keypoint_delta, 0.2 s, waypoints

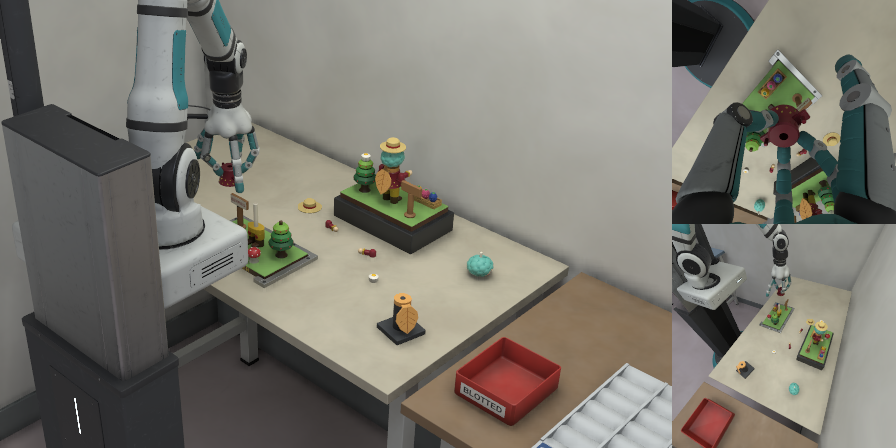R -213 987 1889, 0 100 0, 82 0 58, 33, tips 0 -25 146, 90 -29 145, 14 20 146, -14 20 146, -93 -30 144. Base. Camera 1176, 1 51 86, 100 -2 0

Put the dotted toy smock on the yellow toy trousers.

R551519470518501504485500497t500508497i500500500m496494497r504494497l499500499 B500500500
